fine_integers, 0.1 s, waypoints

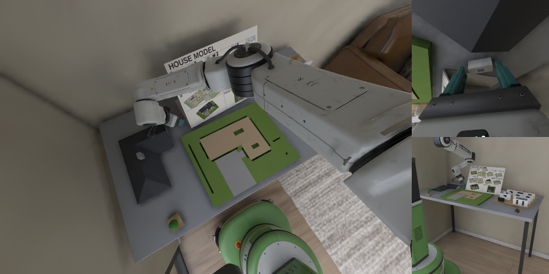R 849 147 807, 27 -35 -90, 79 61 0, 66. Base. Head -29 69. Camera 492 168 1403, 32 -17 -93, -48 -88 0
84862,14670,80662,12064,24407,-2781,6600,0,0,0,-4978,11986

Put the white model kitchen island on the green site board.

84856,14675,80687,12068,24404,-2779,2600,6,21,-2,-5131,11823
